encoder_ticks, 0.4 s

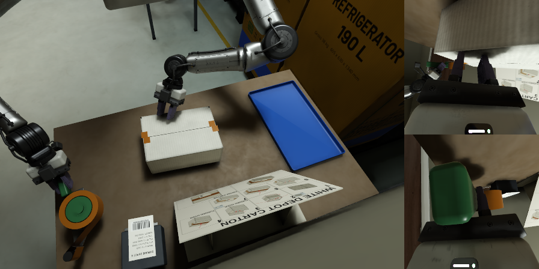R joints 26 68 -57 100 43 -35 34, 493 -428 116, 57 11 -82, -18 98 0, 22. L joints 60 18 -111 119 13 -67 75, 343 -60 136, 44 -43 -79, 71 71 0, 30. Torso joints 479. Base. Camera 820 -102 808, -46 18 -87, 33 94 2
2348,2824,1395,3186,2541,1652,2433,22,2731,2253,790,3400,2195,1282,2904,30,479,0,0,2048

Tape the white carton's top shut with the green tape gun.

2471,2805,1412,3314,2686,1349,2457,0,2730,2253,790,3395,2196,1287,2905,30,479,0,0,2048
